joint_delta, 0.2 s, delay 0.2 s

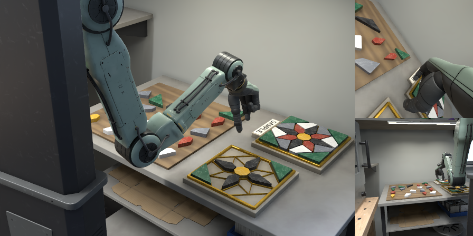R joints 25 10 113 8 -85 -30, 579 -193 96, 1 -19 -98, 100 6 -1, 43, tips 20 13 149, 20 98 150, 8 53 90, -13 48 80. Torso joints 735. Base. Camera -711 -634 821, 78 41 -47, 47 -88 1

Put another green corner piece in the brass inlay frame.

R426565386519559405501t500500500i500500500m500500499r500500500 B500500500
